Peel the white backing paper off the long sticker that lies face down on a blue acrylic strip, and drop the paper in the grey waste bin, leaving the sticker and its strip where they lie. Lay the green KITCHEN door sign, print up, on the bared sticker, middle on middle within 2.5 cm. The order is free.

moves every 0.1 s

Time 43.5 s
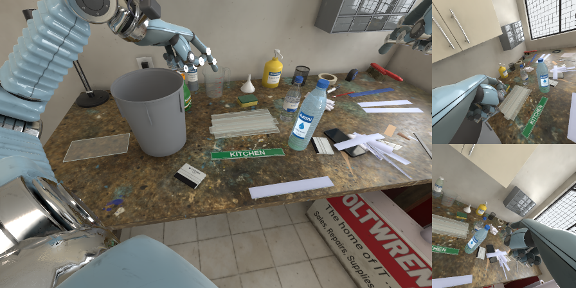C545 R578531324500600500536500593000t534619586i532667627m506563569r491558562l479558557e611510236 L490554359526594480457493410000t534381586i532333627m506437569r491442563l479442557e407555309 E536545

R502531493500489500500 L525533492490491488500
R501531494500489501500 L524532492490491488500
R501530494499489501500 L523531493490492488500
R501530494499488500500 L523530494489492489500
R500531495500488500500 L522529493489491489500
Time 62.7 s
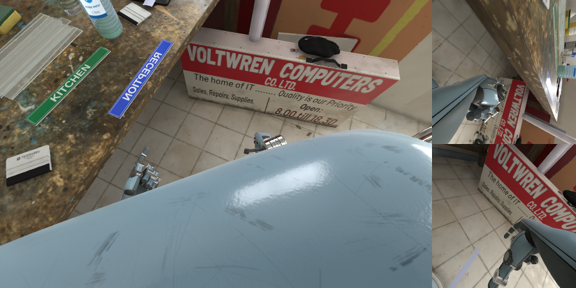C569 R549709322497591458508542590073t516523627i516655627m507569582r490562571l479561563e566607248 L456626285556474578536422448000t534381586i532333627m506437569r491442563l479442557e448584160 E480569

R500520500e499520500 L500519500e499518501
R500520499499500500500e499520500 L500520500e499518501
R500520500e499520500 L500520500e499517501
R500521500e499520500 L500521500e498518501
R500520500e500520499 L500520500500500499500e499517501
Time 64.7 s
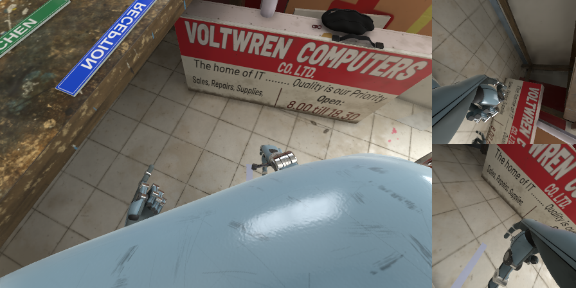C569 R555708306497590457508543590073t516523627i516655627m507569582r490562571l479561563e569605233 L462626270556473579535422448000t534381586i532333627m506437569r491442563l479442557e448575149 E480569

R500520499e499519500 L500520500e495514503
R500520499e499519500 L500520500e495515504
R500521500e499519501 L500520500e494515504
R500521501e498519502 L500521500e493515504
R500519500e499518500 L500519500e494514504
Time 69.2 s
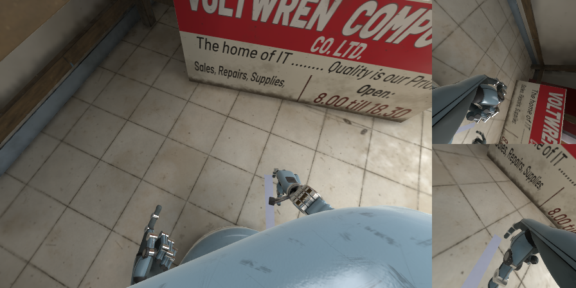C569 R566701278497591458508542590073t516523627i516655627m507569582r490562571l479561563e592591216 L473619241556473578536423448000t534381586i532333627m506437569r491442563l479442557e435555137 E480569

Re526491528
Re523491530
Re521491532
Re518491535
Re515491537
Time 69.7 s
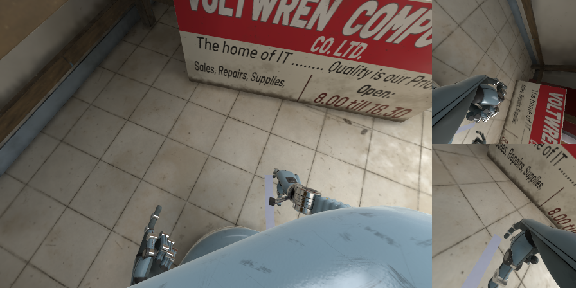C569 R566701277497591458507542590073t516523627i516655627m507569582r490562571l479561563e603586232 L473619241556473578536422448000t534381586i532333627m506437569r491442563l479442557e435555137 E480569

R501501501501500500500t500508500i500490500e509494531
R501506504503501500500t500509502i500488500e499502513
R500509506504501500500t500510500i500488500
R499510506505501500500t500511500i500488500
R499510506505501499500t500512500i500488500
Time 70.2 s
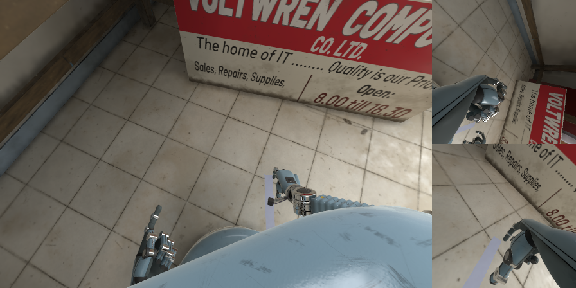C569 R566704280496593463508538592056t516533628i516642627m507569582r490562571l479561563e603587237 L473619241556473578536422448000t534381586i532333627m506437569r491442563l479442557e435555137 E480569

R500510505505501499500i500488500
R499510506506501500500i500488500
R500510505506500500500t500504498i500488500
R500510505505500499500t500505499i500488500
R500510505505501499500t500511500i500495500
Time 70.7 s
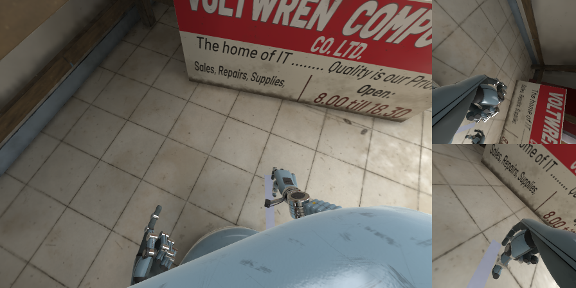C569 R566710283497596472509528596036t516543628i516622627m507569582r490562571l479561563e595593233 L473619241556473578536422448000t534381586i532333627m506437569r491442563l479442557e435555137 E480569

R500510505506501499500t500512500i500495500
R500510504506501499500t499512499
R500511503505501499500t499512499
R500511503505501500500t499501500i500496500m500499498r500501499l501500499
R500511503505501500500t499502500i500499500m500499500r500501500l501500500
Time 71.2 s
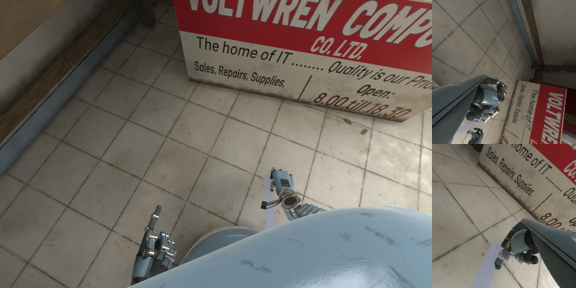C569 R566716286498598483512518598016t517560627i516614627m507570582r490562571l479561563e586598231 L473619241556473578536422448000t534381586i532333627m506437569r491442563l479442557e435555137 E480569

R500510503505501499500t499502500i500498500m500499499
R500511501505501499500t499502500i500502500m500499500
R500511501505501499500i500501500
R499510502505500499500t499501500i500499500m500499498r500500499l501500499
R500508502505500499500m501499496r500500497l501500497
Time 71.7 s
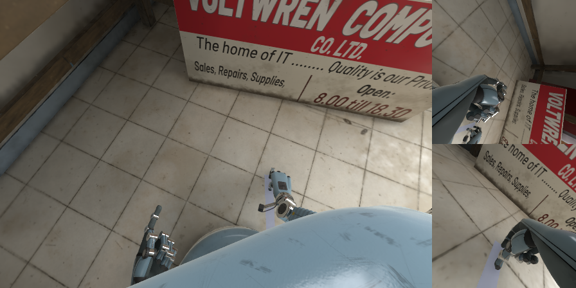C569 R566722287499600492513508599016t517559628i516614627m507570582r491563571l479561563e576603237 L473619241556473578536422448000t534381586i532333627m506437569r491442563l479442557e435555137 E480569

R500506501504501500500r500500496l501500496
R500505501502501500500t500501500m501499496r500500496
R500503501501500499500i500502500m500499501r500500503l501500503
R501501500501500499500t499500500i500501500m500499500l501500503
R500501500t499501500i501499500m500499497r499501501l501500500
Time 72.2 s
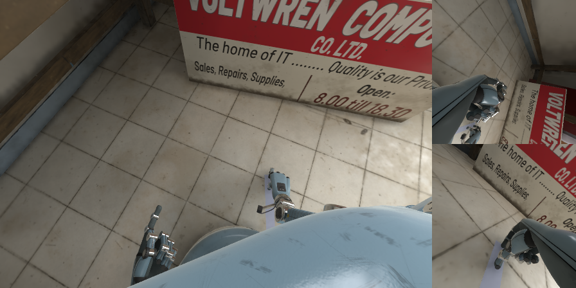C569 R566725288500600497513503599015t517560628i516614627m507570582r491562570l480561562e568605241 L473619241556473578536422448000t534381586i532333627m506437569r491442563l479442557e435555137 E480569

Ri500498500m500499496r499500497l500500497
Rr500500496l500500497
Rm501499496r500500497l501500497
Rm501499496r500501497l501500497
hold
hold
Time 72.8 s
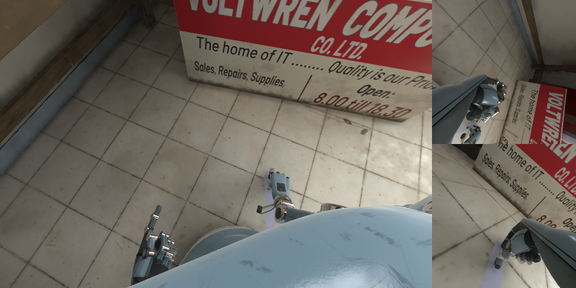C569 R566725288500600497514503599014t518561628i516612627m507569580r491563565l479561557e567606242 L473619241556473578536422448000t534381586i532333627m506437569r491442563l479442557e435555137 E480569

R499502498m500499496r499501499
R500502499501500500500
hold
R500500501m501499496
Rm501499496
